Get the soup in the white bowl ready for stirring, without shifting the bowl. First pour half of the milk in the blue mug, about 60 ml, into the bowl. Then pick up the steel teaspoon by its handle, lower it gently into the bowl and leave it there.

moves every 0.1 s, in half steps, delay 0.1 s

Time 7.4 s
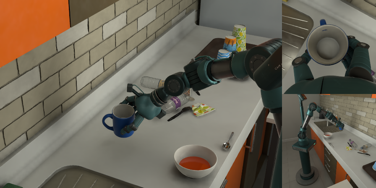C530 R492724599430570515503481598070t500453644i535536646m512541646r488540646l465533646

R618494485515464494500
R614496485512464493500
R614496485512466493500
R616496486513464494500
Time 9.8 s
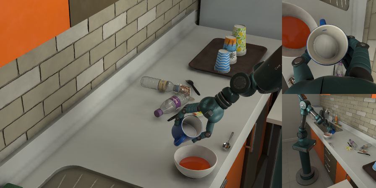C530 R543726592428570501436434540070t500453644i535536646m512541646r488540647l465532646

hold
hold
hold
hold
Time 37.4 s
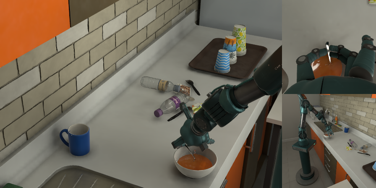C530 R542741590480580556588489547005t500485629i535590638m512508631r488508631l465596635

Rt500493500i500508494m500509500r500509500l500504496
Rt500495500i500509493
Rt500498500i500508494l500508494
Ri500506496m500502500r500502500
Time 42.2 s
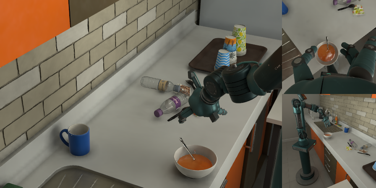C530 R546705579480580556588489547070t500455643i535601630m512543645r488543645l465602629

hold
hold
hold
hold
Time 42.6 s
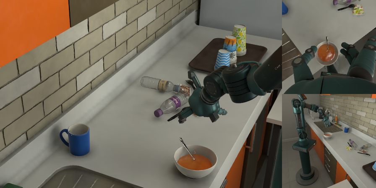C530 R546705579480580556588489547070t500455643i535601630m512543645r488543645l465602629

hold
hold
hold
hold
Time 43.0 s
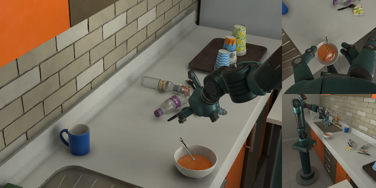C530 R546705579480580556588489547070t500455643i535601630m512543645r488543645l465602629

hold
hold
hold
hold
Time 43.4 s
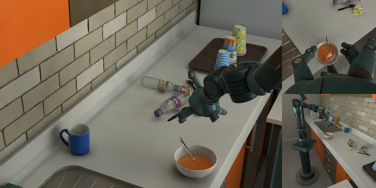C530 R546705579480580556588489547070t500455643i535601630m512543645r488543645l465602629

hold
hold
hold
hold
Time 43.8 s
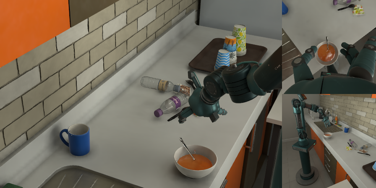C530 R546705579480580556588489547070t500455643i535601630m512543645r488543645l465602629

done
